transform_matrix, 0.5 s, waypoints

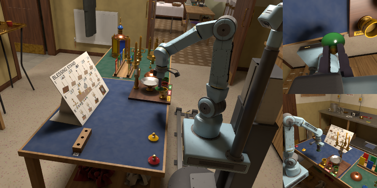R 351 -84 170, 0 1 -100, -2 -100 -1, 14. Base. Camera 331 1065 731, 9 -87 -48, -99 -14 6
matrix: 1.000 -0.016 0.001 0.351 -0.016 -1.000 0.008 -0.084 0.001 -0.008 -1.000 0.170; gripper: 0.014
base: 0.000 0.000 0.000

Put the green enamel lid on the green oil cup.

matrix: 1.000 -0.025 0.003 0.329 -0.025 -1.000 0.000 -0.288 0.003 0.000 -1.000 0.161; gripper: 0.008
